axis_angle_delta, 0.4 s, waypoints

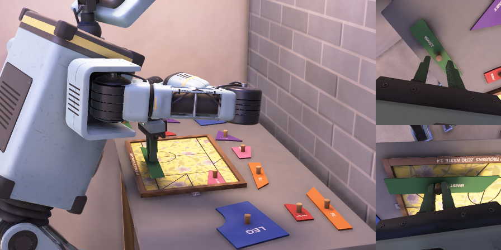R 267 -68 72, 0 0 -100, 15 99 0, 14. L 414 437 59, 0 0 -100, 42 -91 0, 34. Base. Camera -447 -1413 696, 50 80 -33, 85 -53 0

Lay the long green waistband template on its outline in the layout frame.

right position: -1.7 0.4 -2.5; rotation: -0.31 -0.14 0.94 0.2; gripper: 0.0
left position: 0.0 0.0 0.0
base: 0.0 0.0 0.0
